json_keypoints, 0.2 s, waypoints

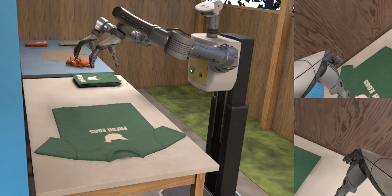R 661 -488 284, 3 15 -99, 99 -13 1, 104, tips 9 -10 133, 25 112 135, 6 113 135, -11 113 131. L 672 65 364, 0 0 -100, -100 0 0, 104, tips 9 10 133, 25 -112 135, 6 -113 135, -11 -113 131. Base. Camera 1047 1655 749, -34 -89 -32, -94 34 5
{"right": {"points": [658.0, -506.8, 403.0, 600.0, -480.5, 284.0, 722.7, -496.0, 285.0], "thumb": [8.8, -10.0, 133.1], "index": [24.9, 112.3, 134.9], "middle": [6.5, 112.7, 135.3], "ring": [-11.4, 113.1, 131.3]}, "left": {"points": [671.7, 64.9, 484.1, 609.8, 65.2, 364.2, 733.5, 65.3, 364.1], "thumb": [8.8, 9.9, 133.1], "index": [24.9, -112.5, 134.8], "middle": [6.5, -112.6, 135.3], "ring": [-11.4, -113.2, 131.3]}, "base": [0.0, 0.0, 0.000]}

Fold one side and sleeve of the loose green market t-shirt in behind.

{"right": {"points": [703.9, -452.9, 353.8, 648.3, -437.0, 231.8, 771.5, -446.9, 237.1], "thumb": [8.8, -9.9, 133.1], "index": [24.9, 112.2, 134.9], "middle": [6.5, 112.7, 135.4], "ring": [-11.4, 113.0, 131.4]}, "left": {"points": [671.2, 64.9, 484.3, 609.2, 65.0, 364.3, 732.9, 65.0, 364.2]}, "base": [-0.3, -0.3, -0.001]}
